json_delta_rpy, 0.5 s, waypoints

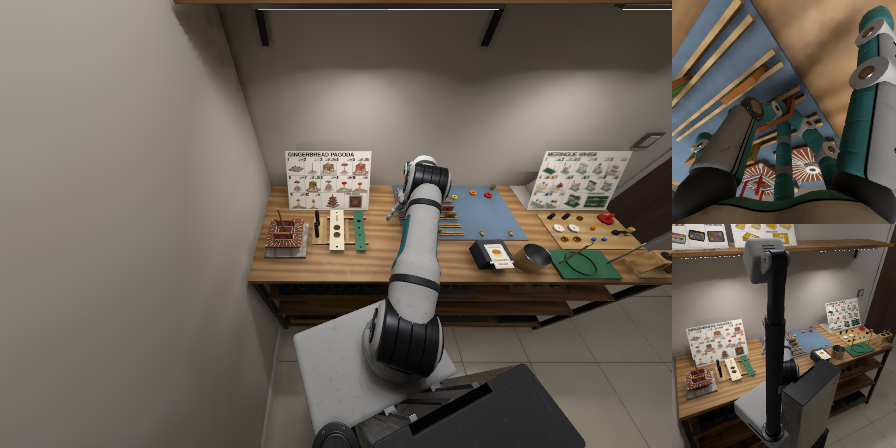R 584 -436 911, -12 -8 -99, 93 -35 -9, 3, tips 0 -10 146, 101 -33 139, 6 7 147, -5 7 146, -101 -33 139. Base. Camera 14 158 1761, 58 -22 -79, -35 -94 0

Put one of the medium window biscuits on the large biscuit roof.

{"arm": {"position": {"x": 0.7, "y": 3.5, "z": 34.5}, "rotation": {"roll": 0.0, "pitch": -0.2, "yaw": 2.3}, "grip": 0.01, "thumb": {"thumb_x": 0.0, "thumb_y": 17.8, "thumb_z": -11.3}, "index": {"index_x": -6.9, "index_y": 2.3, "index_z": 4.5}, "middle": {"middle_x": -11.2, "middle_y": -14.3, "middle_z": -12.1}, "ring": {"ring_x": 10.0, "ring_y": -16.0, "ring_z": -11.8}, "little": {"little_x": 1.9, "little_y": 0.8, "little_z": 1.2}}, "base": {"forward": 0.0, "left": -0.2, "turn_left": 0.0}}
